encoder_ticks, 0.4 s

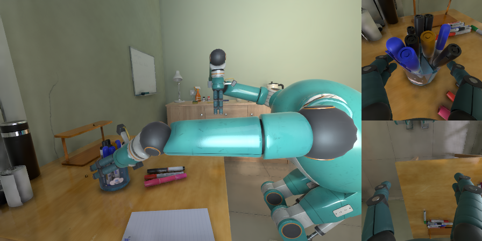R joints 136 34 -52 92 105 -115 4, 437 37 184, -1 0 -100, 0 100 0, 126, tips 0 -75 146, 12 74 147, -12 74 147. L joints 95 90 -61 71 -47 34 -134, 749 425 76, 76 -40 -50, -47 -88 0, 106, tips 0 62 145, 12 -61 146, -12 -61 146. Torso joints 245. Camera 444 833 303, 22 -95 -21, -98 -21 -5
3591,2436,1452,3093,3240,736,2092,126,0,-75,146,12,74,147,-12,74,147,3128,3075,1351,2856,1508,2433,529,106,0,62,145,12,-61,146,-12,-61,146,245

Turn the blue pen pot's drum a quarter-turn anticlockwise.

3591,2436,1452,3093,3241,736,2092,126,0,-75,146,12,74,147,-12,74,147,3122,3036,1351,2823,1501,2425,516,106,0,62,145,12,-61,146,-12,-61,146,245
